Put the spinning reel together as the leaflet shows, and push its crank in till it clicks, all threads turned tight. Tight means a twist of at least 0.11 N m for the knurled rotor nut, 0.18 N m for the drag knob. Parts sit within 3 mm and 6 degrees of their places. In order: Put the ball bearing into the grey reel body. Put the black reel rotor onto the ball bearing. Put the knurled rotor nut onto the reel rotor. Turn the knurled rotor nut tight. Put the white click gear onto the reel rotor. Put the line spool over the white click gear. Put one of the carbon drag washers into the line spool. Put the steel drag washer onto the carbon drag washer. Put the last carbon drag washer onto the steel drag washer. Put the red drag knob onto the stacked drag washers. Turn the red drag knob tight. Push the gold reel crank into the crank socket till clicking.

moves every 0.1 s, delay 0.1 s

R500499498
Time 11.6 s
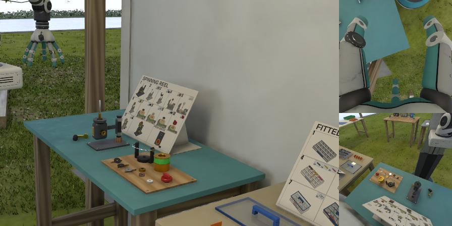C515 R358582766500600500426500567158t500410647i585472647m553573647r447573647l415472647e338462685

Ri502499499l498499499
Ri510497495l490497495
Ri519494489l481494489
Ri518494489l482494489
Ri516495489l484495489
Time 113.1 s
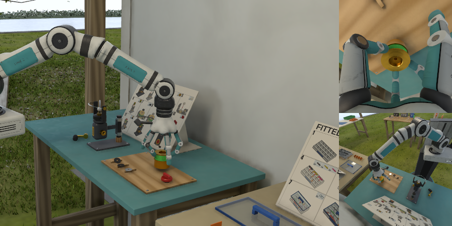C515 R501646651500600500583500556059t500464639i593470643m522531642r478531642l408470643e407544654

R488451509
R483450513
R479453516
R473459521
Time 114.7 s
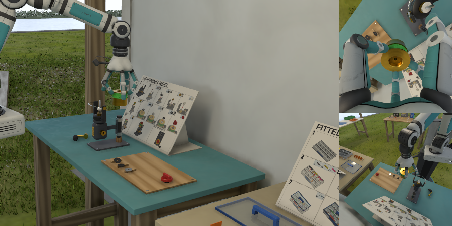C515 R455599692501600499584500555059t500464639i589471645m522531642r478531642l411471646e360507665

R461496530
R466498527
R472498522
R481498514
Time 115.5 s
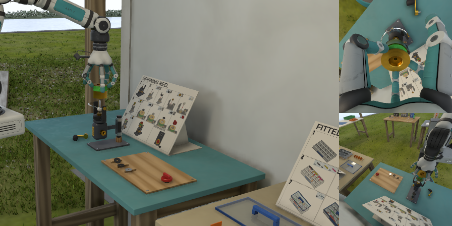C515 R432597713500600500583500555059t500464639i589471645m522531642r478531642l411471646e347504666

hold
Rm497497499
hold
R500499498
hold
R500500498
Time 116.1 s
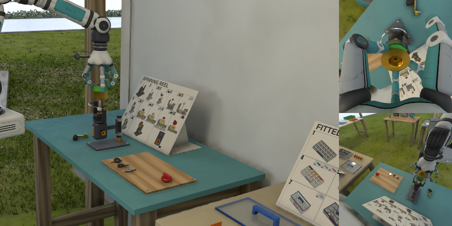C515 R432597713500600500583500555059t500464639i589471645m522531642r478531642l411471646e347504666

hold
hold
hold
R499503499
R498508500
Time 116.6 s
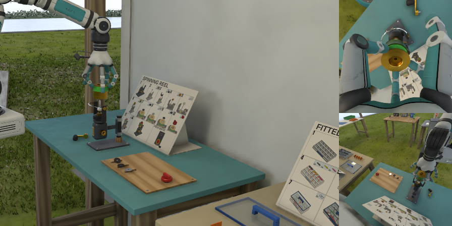C515 R432597713500600500583500555059t500464639i589471645m522531642r478531642l411471646e347504666

R498513500
R499515499
R500520499
R499524499
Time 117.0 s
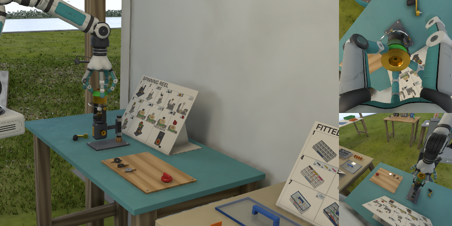C515 R432603713500600500583500555059t500464639i589471645m522531642r478531642l411471646e349504666

R499525499
R500522499
R500517498
R500510499t500504499m497498499r502497499
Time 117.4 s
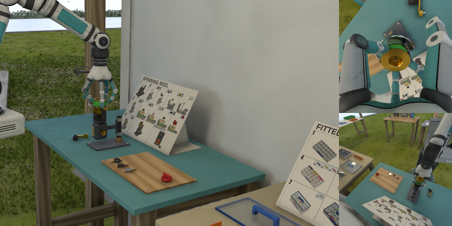C515 R431614713500600500583501555059t500464639i589471645m522531642r478531642l411471646e352505668

R499504499t500501500m499499500r501499500
Rt500500501m500500501r500500501
Rt500499501m501500501r500501501
Rt500499501m501501501r500501501
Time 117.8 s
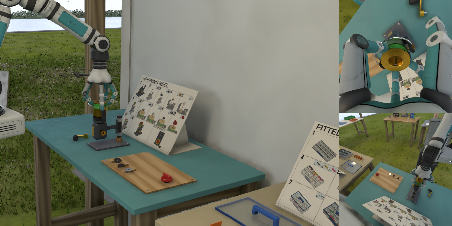C515 R431616713500600500583500555061t500463640i589471645m523532643r477532643l411471646e353505669

Rt500499502m501501502r499501502
Rt500498503m501502503r499501503
Ri502499499m500501502r499501502l498499499
Rt500497502i511496494m500501500l489497494
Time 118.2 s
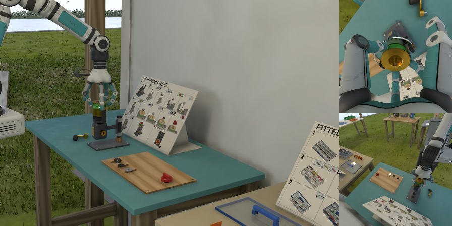C515 R431616713500600500583500555065t500461643i589471645m524534645r476534645l411471645e353505669

Rm500500499r500500499
Rt500498501
Rt500498502l497499498
Ri501500499
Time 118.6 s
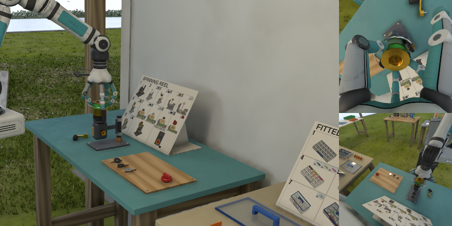C515 R432616713500600500583500555066t500460644i599468640m524534645r476533645l401468640e353505669

R499499498t500497501
R499492498t500497501
R500485497t500497499i513496490m500499498r500499498l487495489
R504481490500502499500t500503494m498496494r502496494
R510483481500504500500t500508490m496494490r504494490
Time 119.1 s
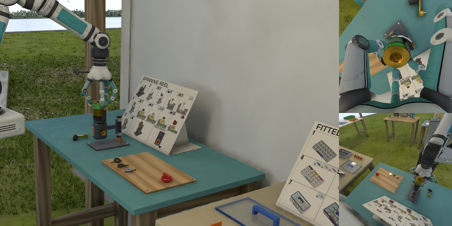C515 R432612712500600500584500555066t500458644i606466635m524533643r476533643l394466635e352505668

R517489468500511500500t500510489m495492490r506492490
R523496459500519500500t500511493m494492494r506492494
R525501453500523500500t500505500m500500501r500500501l500500501
R525504452500524500500t500500502i498501501m499499499r501499499l503501503
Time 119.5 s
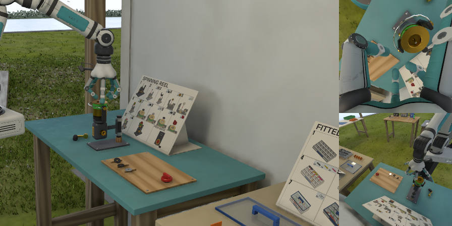C515 R439608698500600500593500537043t500471633i612464630m518524633r483524633l387463629e352504665

R525506453500524500500t500494503i501500499m498497499r502498499l500501500
R525508454499524499500t500498498m499498498r501499498l499500499
R524513454499524499500t500502497i502499498m498497499r502498499
R523517455500524499500t500504497
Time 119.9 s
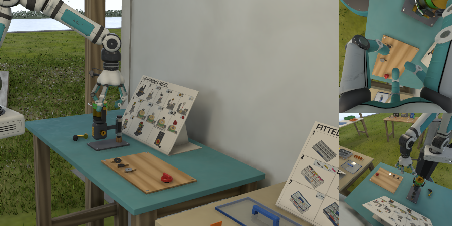C515 R449612678500600500600500502043t500468634i613464629m517523633r483523633l388464630e357506662

R522522457500525500500t500504499m499499500
R521527460499525500500
R519533465499524500500
R516539470499524499500t500501500
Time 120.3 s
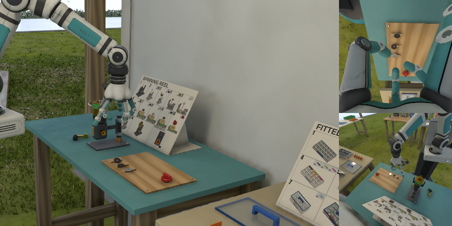C515 R457622660499600500594501466038t500472633i613463629m516522633r485522632l387464629e367509658

R511544478499524499500t500501500
R507545485500522499500
R504541491500516499500
R501534496500510499500
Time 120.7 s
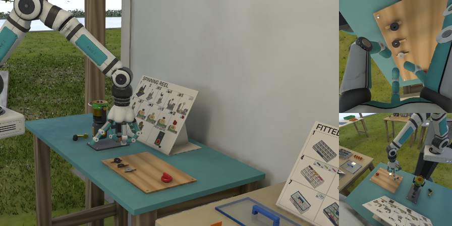C515 R462641651499600500577501437038t500473633i613463629m516522633r485522632l387464629e380516655

R499524499499505499500
R499515500
R499506500
hold
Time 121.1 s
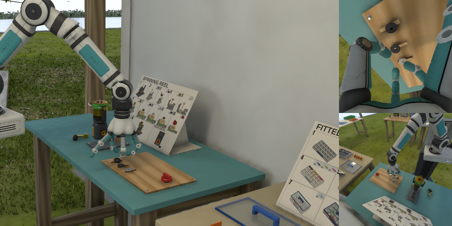C515 R462651650500600500573500432038t500473633i613463629m516522633r485522632l387464629e386520654

hold
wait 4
R499499501
hold
hold
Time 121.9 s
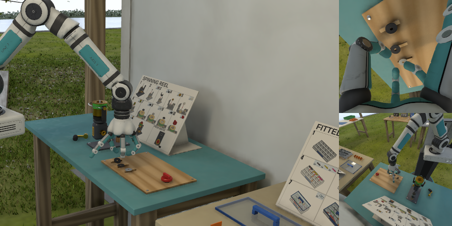C515 R462651650500600500573500432038t500473633i613463629m516522633r485522632l387464629e386520654

hold
R498507501
R498515502
R499521502
R499522500
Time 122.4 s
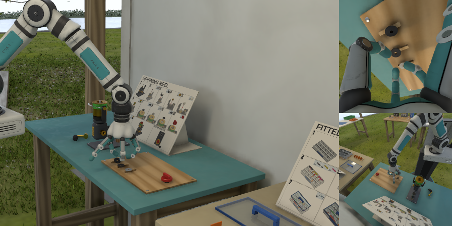C515 R462655651500600499573500432038t500473633i613463629m516522633r485522632l387464629e388522654

R499518499
R499511499
hold
R499500500
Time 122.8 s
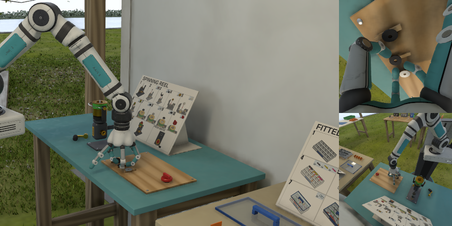C515 R462662651500600499573500432038t500473633i613463629m516522633r485522632l387464629e392525654

Rt500502500m499499500r500499500
Rt500505500m497496500r502496500
Rt500508500m495493500r504493500
Rt500510500m494492500r506491500
Rt500501499i499500501m499498499r501499499l501500501
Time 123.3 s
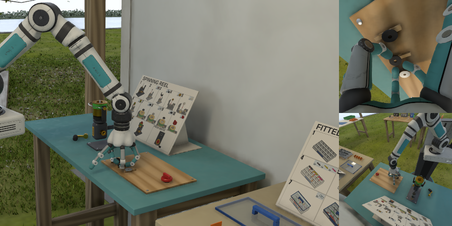C515 R462662651500600499573500432030t500478633i613463629m513518633r486519632l387464629e392525654

Rt500499500i500500501m499499500r501500500l500499500
Rt500501499i499500501m499498499r501499499l501500501
Rt500504498i495502504m498497498r502497498l506502505
Rt500501500i500501500m499499500r500499500l500501500
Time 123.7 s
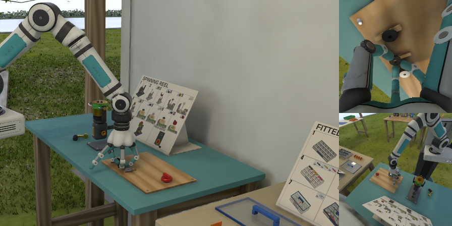C515 R462662651500600499573500432022t500481632i613463629m511515633r488516632l387463629e392525654

Ri502499498m499499499r501499499l499500499
Rt500503498i502499498m498497498r502498498l502501502
Ri498500501l506502505
Ri496501503
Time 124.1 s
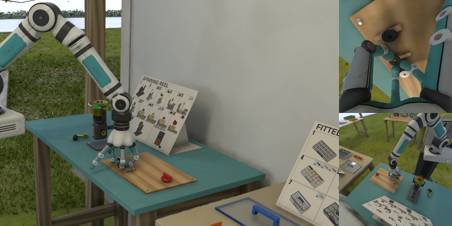C515 R462662651500600500573500432021t500481632i609465633m511515633r489516632l389464631e392525654

Ri497501503l506502505
Ri499501501l506502504
Rl506502504
Ri499500500l506502504
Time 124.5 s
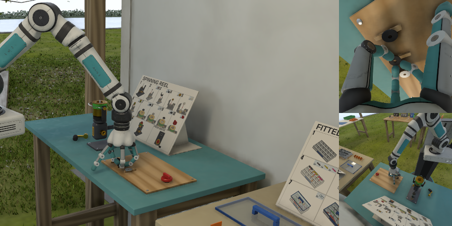C515 R462662651500600500573500432021t500481632i603467638m511515633r489516632l397467637e392525654

R499498500l506502504
R499494500i498500501l506502504
R499488500i495502503
R498477500
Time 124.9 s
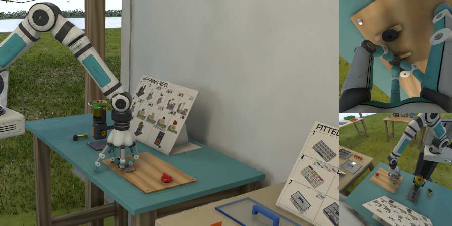C515 R462661651500600500573500432021t500481632i601467638m511515633r489516632l404469642e391525654

R498467502
R496457505i496501502r502498499l501500500
R494452509
R490450515
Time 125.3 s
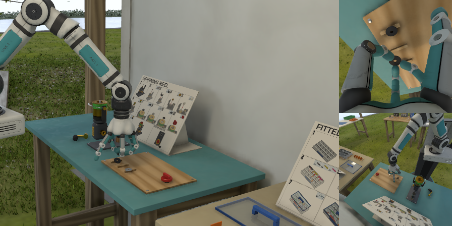C515 R462651652500600500573499432021t500481632i597469641m511515633r489516632l406470643e384519655

R487452521
R484457527
R482462531
R480467536
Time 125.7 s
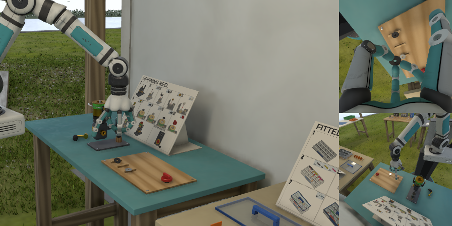C515 R457628661501600499573499432021t500481632i594469642m511515633r489516632l407470643e371511658

R479472539
R477477541501500501500
R475481543
R475485544
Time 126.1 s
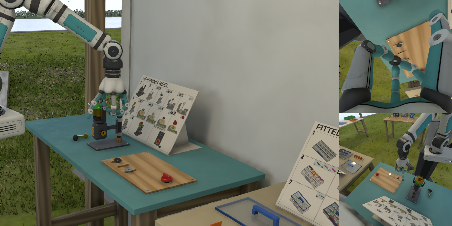C515 R449616678500600499573499432021t500481632i594469642m511515633r489516632l407470643e360506662

R475489545
R475492545
R476494543
R479496537
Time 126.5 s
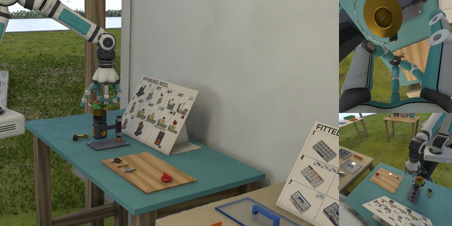C515 R439611698500600499573499432021t500481632i594469642m511515633r489516632l407470643e353505665

R483498530
R488499521
R493499512
R496499505
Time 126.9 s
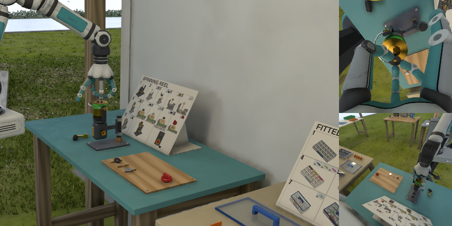C515 R433610711500600499573500432021t500481632i594469642m511515633r489516632l407470643e352505668

hold
hold
hold
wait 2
R501499498
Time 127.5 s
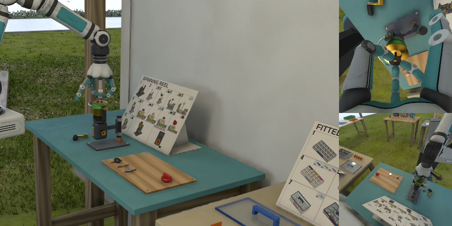C515 R432610713500600500573500432021t500481632i594469642m511515633r489516632l407470643e351505668

hold
hold
hold
R499505499
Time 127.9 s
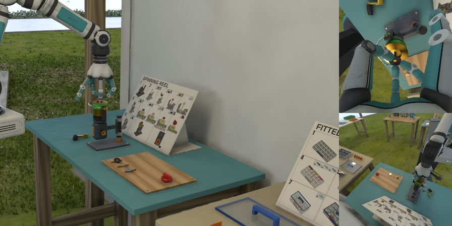C515 R432610713500600500573500432021t500481632i594469642m511515633r489516632l407470643e352505668

R499510500
R500511500
R500509500t500502499m498498499
Rt500501500m499499500r501499500
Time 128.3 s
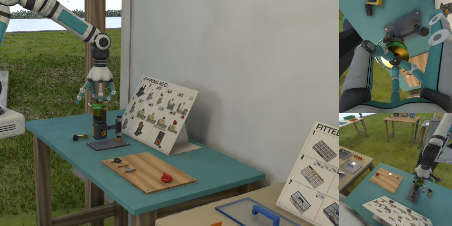C515 R432614713500600500573500432021t500481632i594469642m511515633r489516632l407470643e353505669

Rt500499500m500501500r500501500
R500499499m501501500r499501500
Rt500498500
Rt500496500i508498495m503504500r498503500l492497495
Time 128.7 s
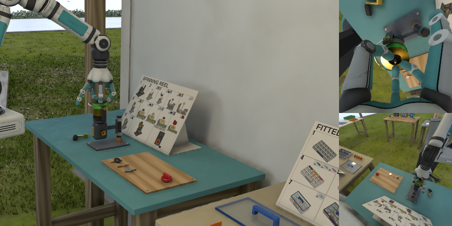C515 R432615713500600500573500432023t500481632i594469642m511515633r488516633l407470643e353505669

Ri512496492r498502500l488496492
Ri514495490l487496492
Ri511496492l490497493
Ri507498494l492497493
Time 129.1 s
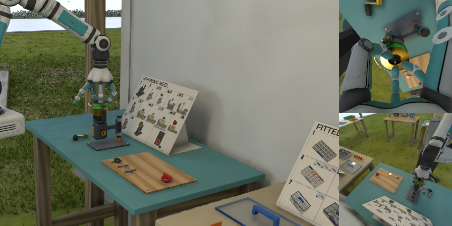C515 R432615713500600500573500432030t500477632i607465634m514519633r486518633l394465635e353505669

Ri504499497
Ri501500499l495499496
Ri503499497l495499495
R499498499
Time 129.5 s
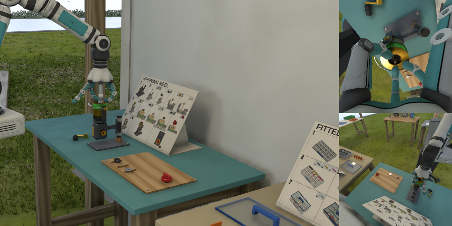C515 R432615713500600500573500432030t500477632i610464631m514519633r486518633l391465633e353505669

R500492498
R501486496t500498500m501501500r499502500l498499498
R507487485t500497500m502503500r498503500l498499498
R515491473t500497500
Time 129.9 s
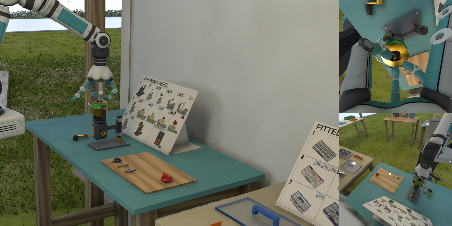C515 R432612712500600500573500432032t500476632i611464631m514519633r486519633l392465633e352505668

R522496462l496499496
R526499455
R528502451l497499498
R528504450
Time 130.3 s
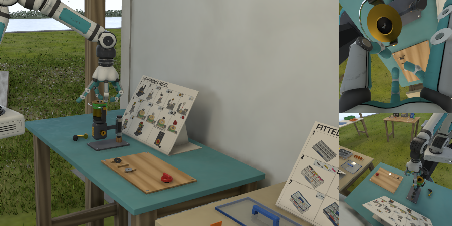C515 R441610695500600501573501432037t500474632i611464631m516522633r484521633l391465633e354505665

R528506450l496499496
R528508451l497499497
R528511452
R527514453
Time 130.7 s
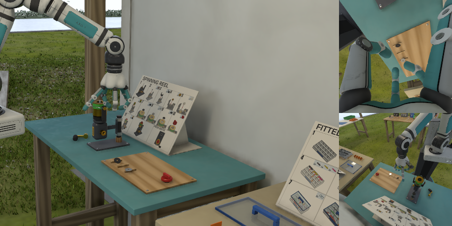C515 R453613674499600501573501432037t500473632i611464631m516522633r484521633l388464630e361507661

R526518454
R525522456
R523529459
R521534462
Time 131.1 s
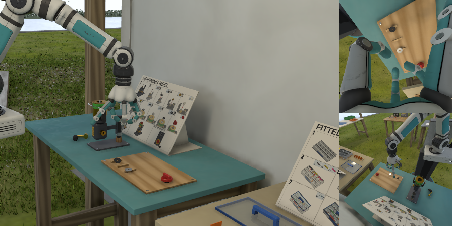C515 R463622654499600501573501432037t500473632i611464631m516522633r484521633l387464629e372511657

R517540469
R513544476
R508543485
R504537491
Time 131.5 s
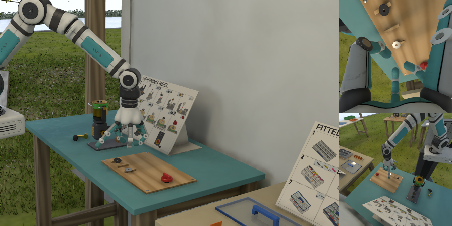C515 R470640641499600501573501432037t500473632i611464631m516522633r484521633l387464629e385519651

R501526497
R499516499
R498507500
hold
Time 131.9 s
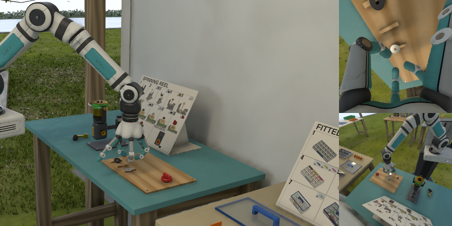C515 R471651640500600500573500432037t500473632i611464631m516522633r484521633l387464629e391525650

hold
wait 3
R498498501
hold
R499499501
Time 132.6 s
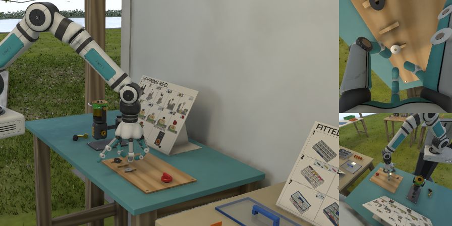C515 R470651640500600500573500432037t500473632i611464631m516522633r484521633l387464629e391525650

hold
R499499500
R499500500
R498506501
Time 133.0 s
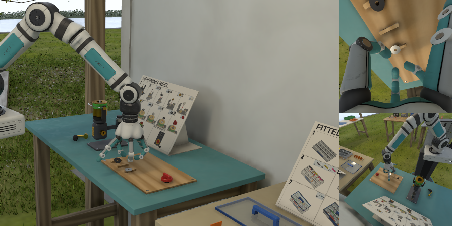C515 R470651640500600500573500432037t500473632i611464631m516522633r484521633l387464629e391525650

R498514501
R499521501
R499523500
R499518500
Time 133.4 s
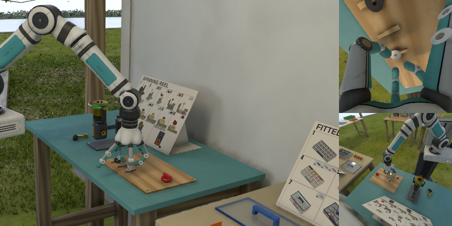C515 R470657641500600500573500432037t500473632i611464631m516522633r484521633l387464629e394527650

R499511500
R499504500
hold
hold
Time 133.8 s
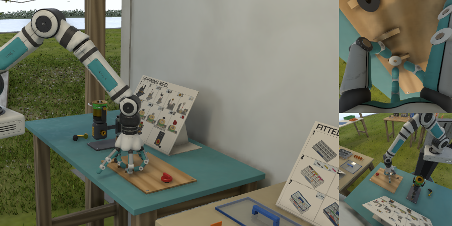C515 R470662641500600500573500432037t500473632i611464631m516522633r484521633l387464629e396530649

Rt500502500m499498500r501499500
Rt500505500m497495500r503496500
Rt500508500m495493500r505493500
Rt500510500m497496500
Rt500504500m496496499
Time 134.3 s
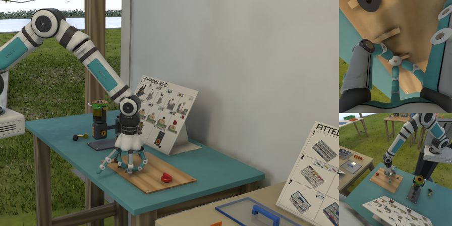C515 R470662641500600500573500432026t500480632i611464631m513517633r488517633l387464629e396530649

Rt500501500m497496500
Rt500500498i501500499m499498499r502498498l501500501
Rt500502498i498501502m499498498r502498498l506502505
Ri496501503m499499498
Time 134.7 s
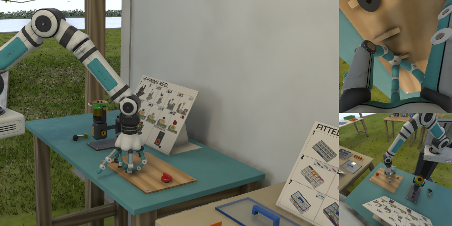C515 R470662641500600500573500432021t500481633i611464631m511515633r489515633l388464630e396530649

Ri496501503l506502505
Ri497501502r501498499l506502505
Ri495502504m499499499l506502504
Ri494502504l506502504
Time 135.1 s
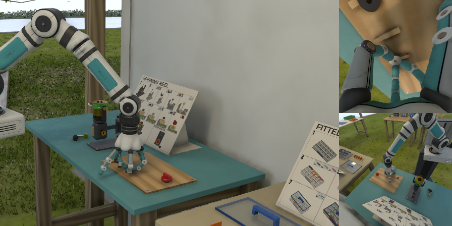C515 R470662641500600500573500432021t500481632i606465635m511515633r489515633l395466636e396530649

R499498500
R499494500i496501503l503501502
R499488500
R498477501i497501502r501497498l502501502
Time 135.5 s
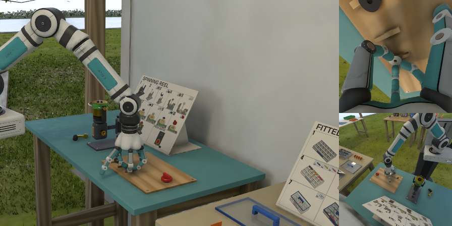C515 R470661641500600500573500432021t500481632i600467639m511515633r489515633l400468639e396529649

R498467502i498501501
R495457506l502500501
R492451511500501500500t500503498i499500500
R489451517i499500501
